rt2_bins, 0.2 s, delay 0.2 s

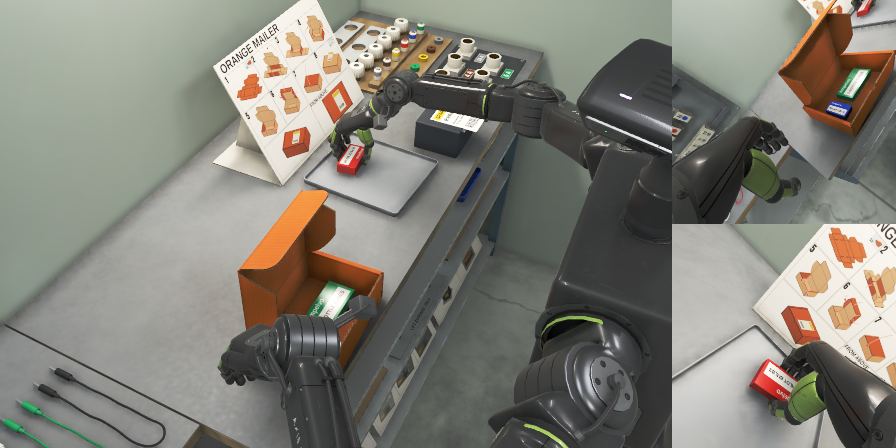R 633 -453 849, 0 0 -100, 99 15 0, 40, tips 16 18 124, 21 73 125, 4 73 125, -13 73 121, -27 70 109. L 402 258 1016, -1 1 -100, -92 40 2, 52, tips 15 -14 124, 21 -80 125, 4 -81 125, -13 -81 122, -27 -83 109. Base. Camera 74 696 1797, 34 -66 -67, -89 -46 0

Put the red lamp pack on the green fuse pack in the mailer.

0 117 142 152 128 128 128 187 128 128 128 128 128 128 128 128 128 128 128 128 128 128 128 128 128 128 128 128 128 117 128 128 128 128 128 128 128 128 128 128 128 128 128 128 128 128 128 128
